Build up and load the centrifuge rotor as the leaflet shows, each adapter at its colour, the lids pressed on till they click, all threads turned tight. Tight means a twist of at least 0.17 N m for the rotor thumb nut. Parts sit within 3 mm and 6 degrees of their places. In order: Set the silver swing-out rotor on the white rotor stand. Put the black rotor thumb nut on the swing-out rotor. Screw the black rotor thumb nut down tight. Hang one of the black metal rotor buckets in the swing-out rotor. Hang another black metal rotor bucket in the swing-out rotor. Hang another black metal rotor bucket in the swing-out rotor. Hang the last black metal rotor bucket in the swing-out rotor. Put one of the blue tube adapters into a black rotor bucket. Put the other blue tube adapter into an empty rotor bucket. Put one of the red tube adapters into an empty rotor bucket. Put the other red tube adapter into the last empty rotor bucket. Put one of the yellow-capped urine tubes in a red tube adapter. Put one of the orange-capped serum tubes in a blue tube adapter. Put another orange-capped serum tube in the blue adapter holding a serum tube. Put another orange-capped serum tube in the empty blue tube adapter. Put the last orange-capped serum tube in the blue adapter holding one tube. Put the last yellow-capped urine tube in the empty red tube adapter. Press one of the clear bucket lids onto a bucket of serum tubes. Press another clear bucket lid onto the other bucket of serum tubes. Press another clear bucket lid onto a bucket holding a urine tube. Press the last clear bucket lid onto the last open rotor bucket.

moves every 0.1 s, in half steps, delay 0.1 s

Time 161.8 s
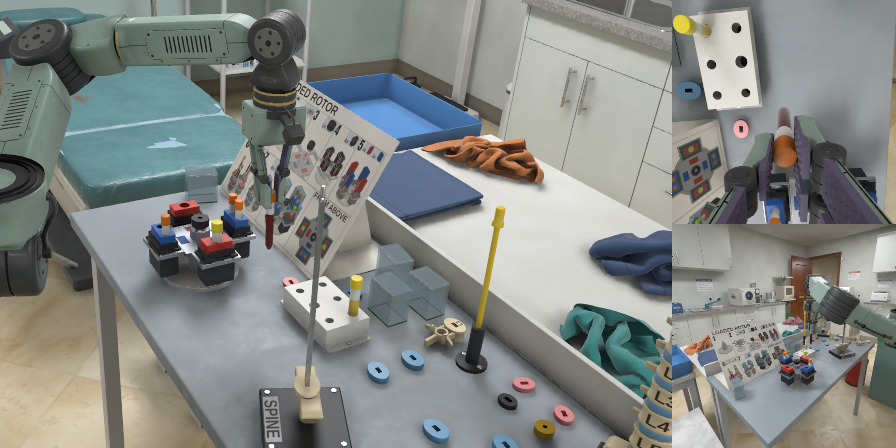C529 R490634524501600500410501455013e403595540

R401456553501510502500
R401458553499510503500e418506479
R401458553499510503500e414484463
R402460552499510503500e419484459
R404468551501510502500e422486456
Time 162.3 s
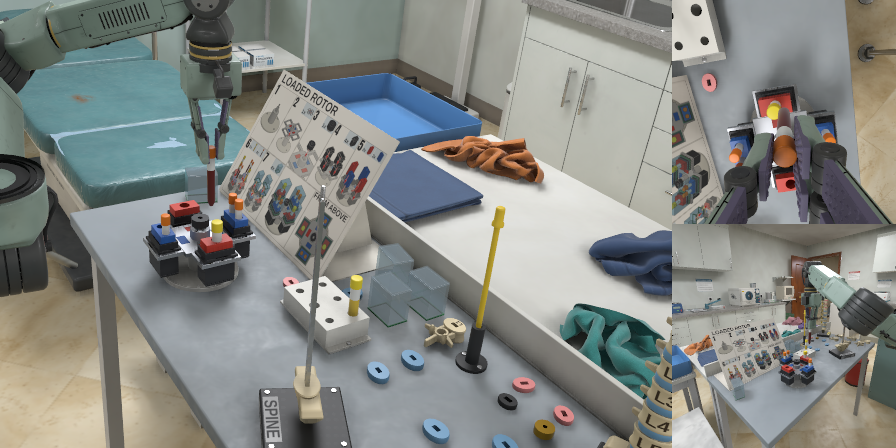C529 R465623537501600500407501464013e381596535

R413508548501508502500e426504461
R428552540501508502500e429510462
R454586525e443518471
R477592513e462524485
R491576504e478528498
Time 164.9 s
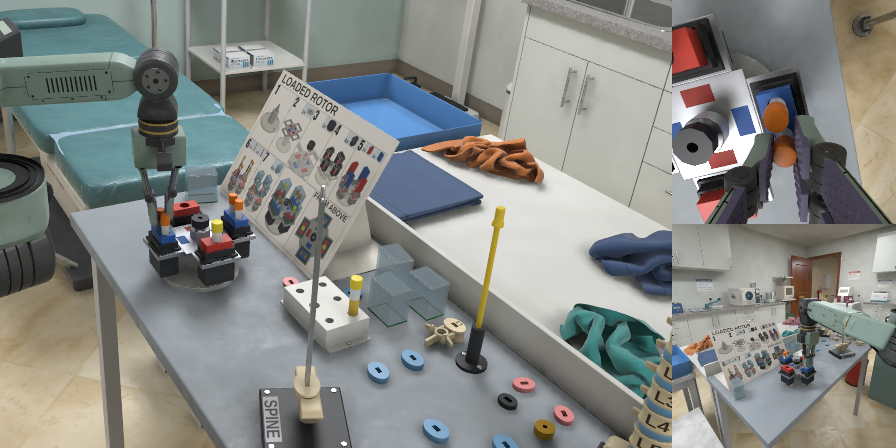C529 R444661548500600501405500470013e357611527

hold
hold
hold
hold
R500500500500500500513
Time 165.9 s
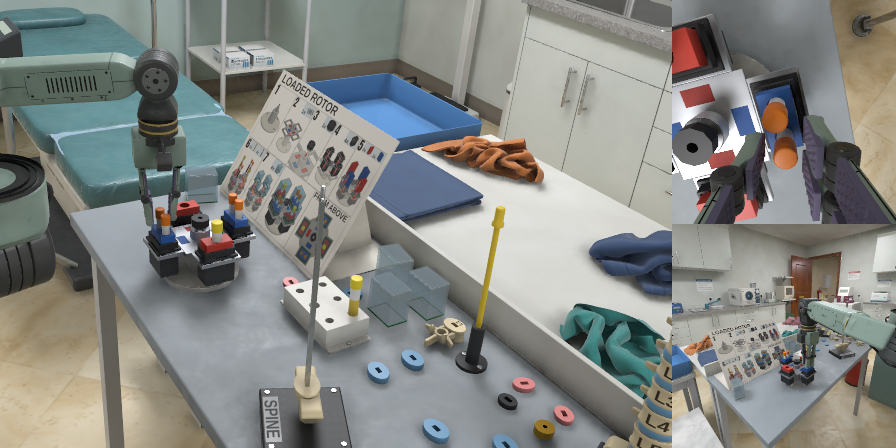C529 R444661548500600501405500470027e357611527

R500494500
R500480500
R502456499500500500515
R506430498
R525422488
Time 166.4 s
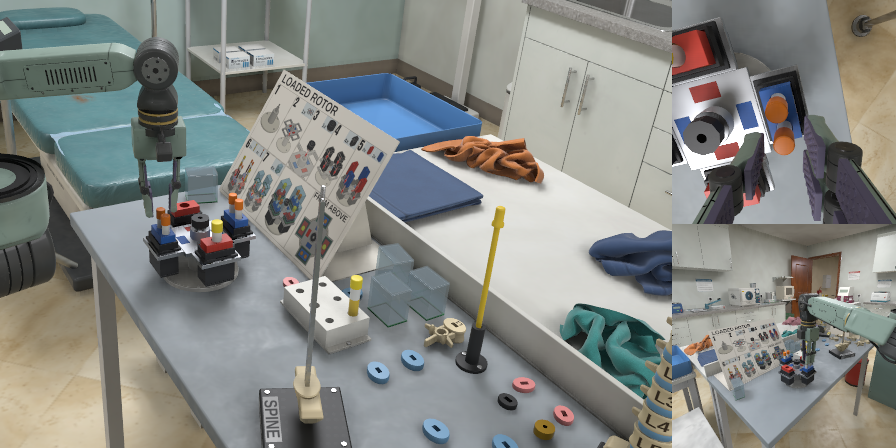C529 R445655548500600501405500470030e358609527

R557434475
R585460464e572454529
R600490460e582462534
R606510458
R603518456
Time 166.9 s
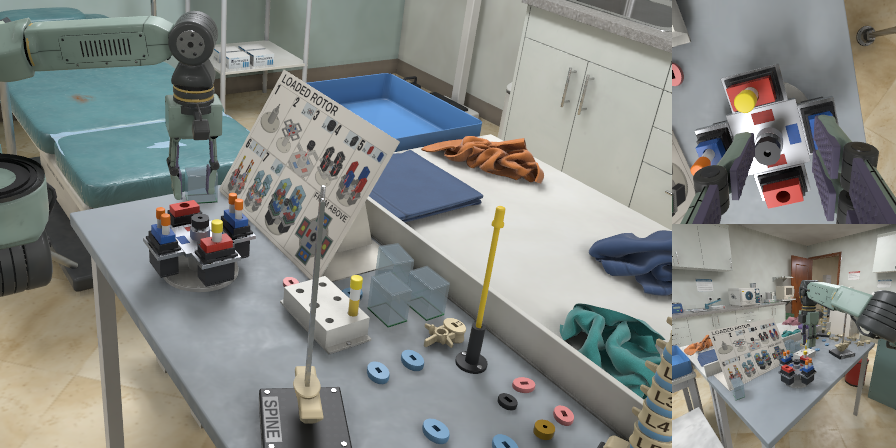C529 R462644541499600501405500470042e372598532

R603518456499500498500
R605516456e601506533
R605518456e608524534
R603518456e607520524
R603518456
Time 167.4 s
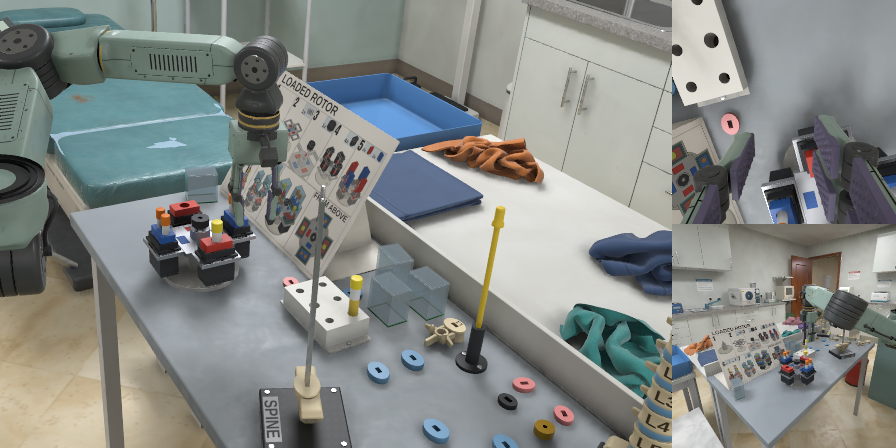C529 R489648530499600500405499470042e397597540

R605516456
R604518458
R606518458
R600516458
R596514459
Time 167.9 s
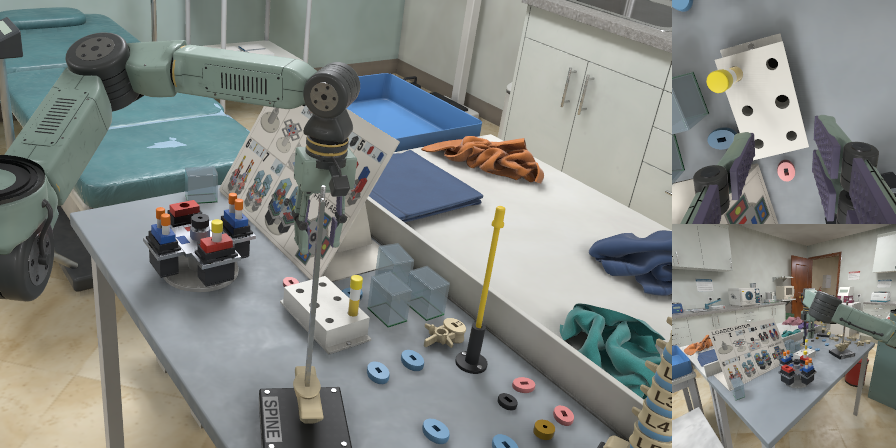C529 R516652519499600500405499470042e426598541

R576512469
R552510479
R528506489
R511502496
R503500501499500498500
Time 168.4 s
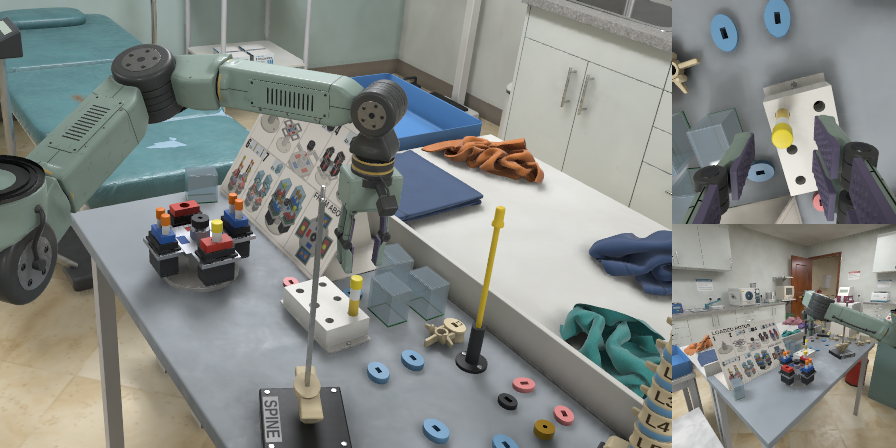C529 R530655512499600500405500470042e444600536

hold
hold
R499508503
R498516505
R496528510
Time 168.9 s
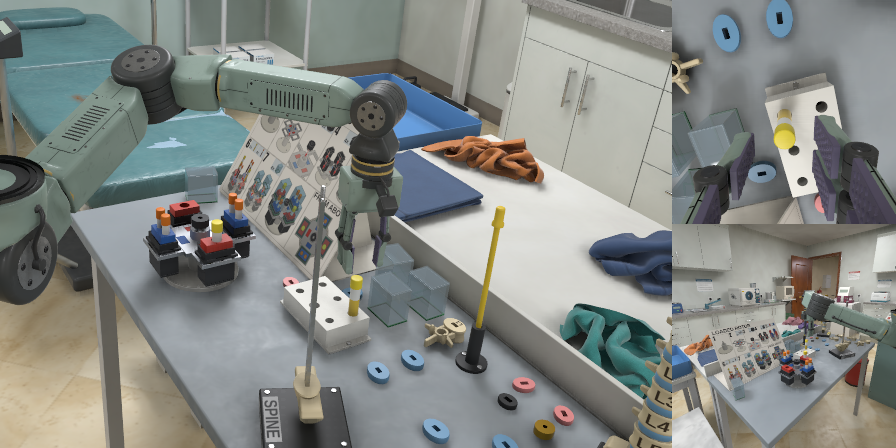C529 R531656513500600500405500470042e443600537

R496538512
R496544510
R499542507500500500485
R499534503
R500522500
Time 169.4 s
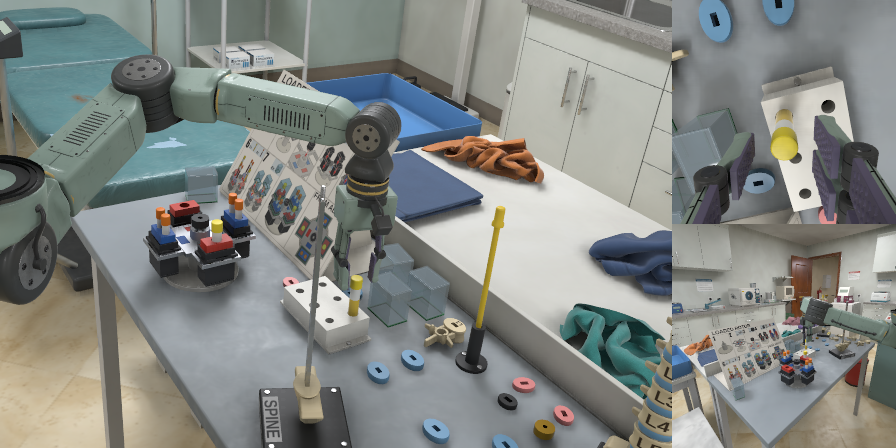C529 R530665515500600500405500470040e442604539

R500512500
R500504500
hold
R500498500500500500489
R500500500
hold
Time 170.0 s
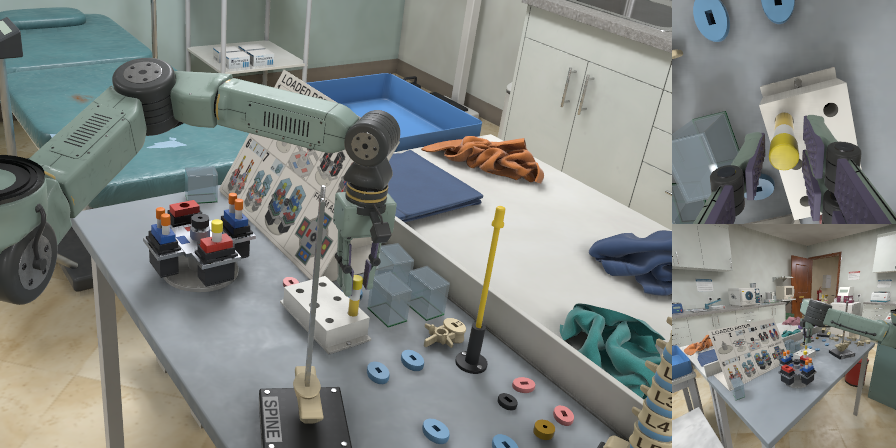C529 R530667515500600500405500470026e442606539

hold
hold
hold
R500488500500500500496
R500470500
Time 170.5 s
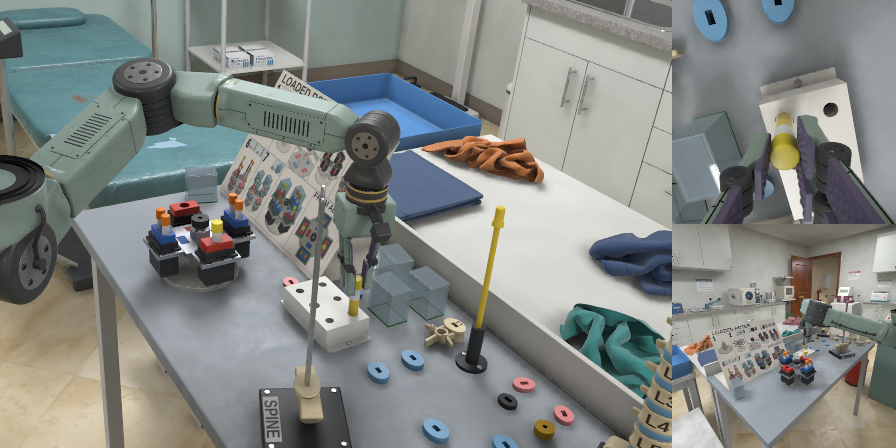C529 R530667515500600500405500470018e443606539

R500440500
R493422505
R465424525
R434440546
R416454559
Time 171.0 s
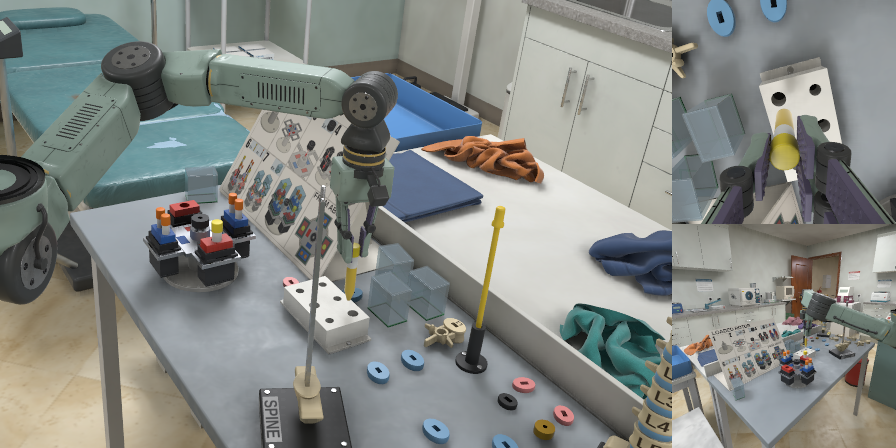C529 R525652518500600500405501470017e440599538

R412460561
R413464563
R411466564
R409468564
R411468562
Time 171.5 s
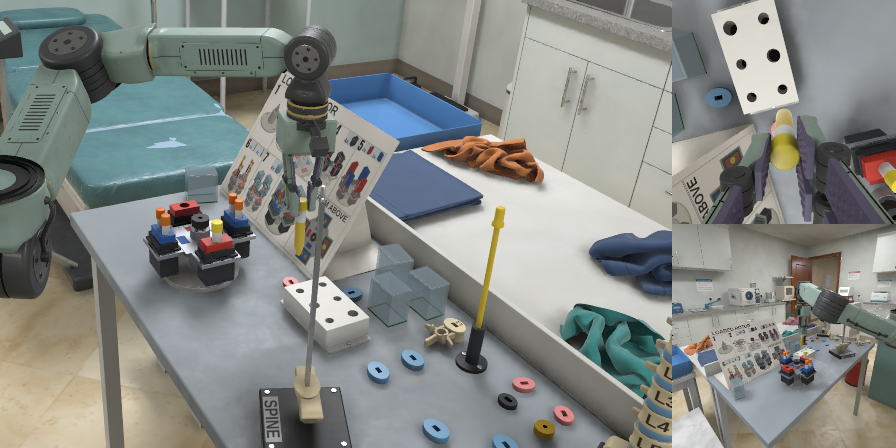C529 R503642534501600500405501470017e416596541

R411468562
R411466564
R411466564
R412468561e431496484
R409470564e431498483
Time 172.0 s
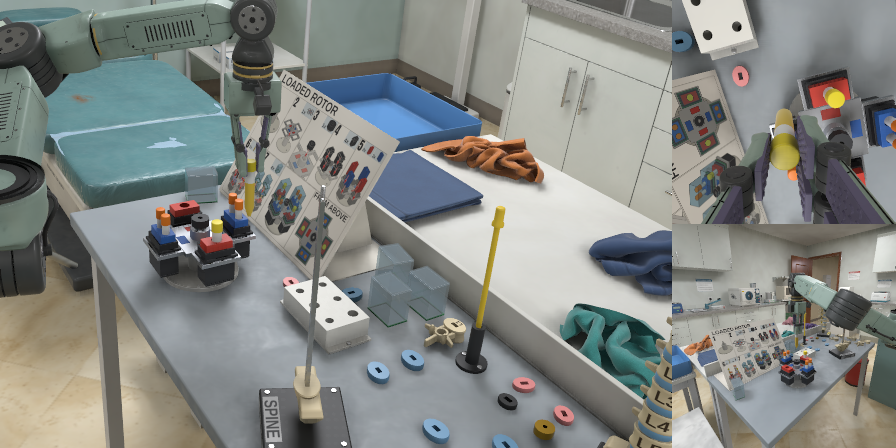C529 R480633550501600500405501470017e395596539

R409476564e437502482
R408488567e438514484
R413504563e442518484
R425532554e448526489
R445554539e455516486
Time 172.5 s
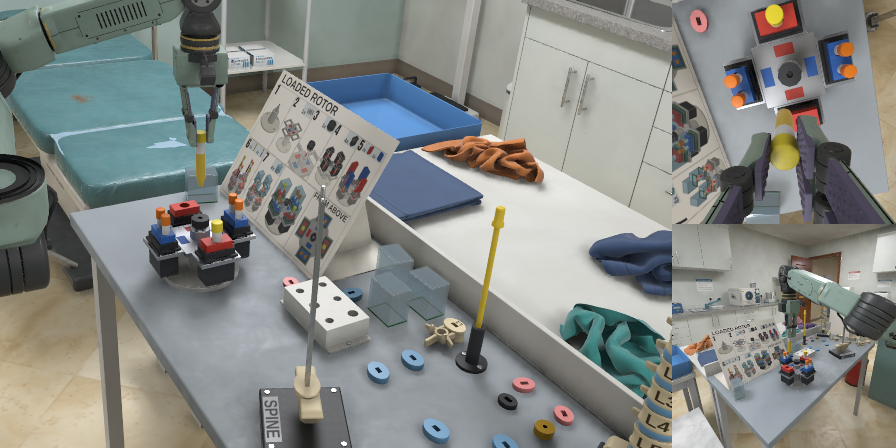C529 R457630566501600500405501470017e379598535

R470554521e468500485
R487540510e483496490
R498520501e494500496
hold
hold
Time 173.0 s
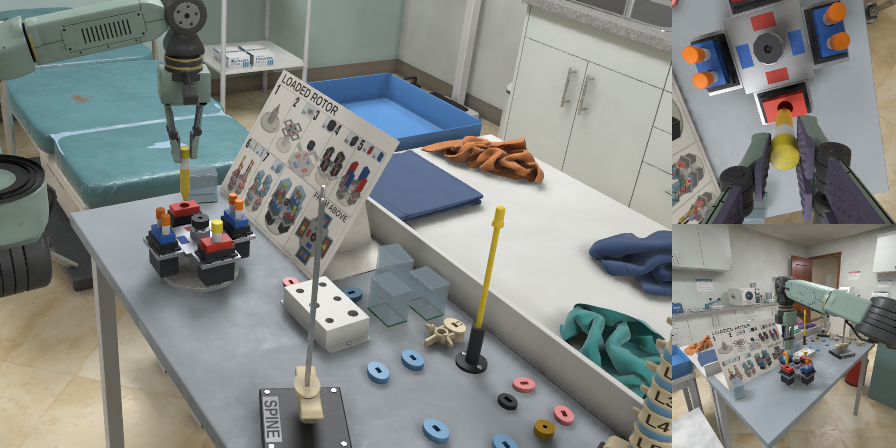C529 R451640570500600500405500470017e372600533

R500498500
R500500500
R499508498
R499516498
R497524499
R500532500
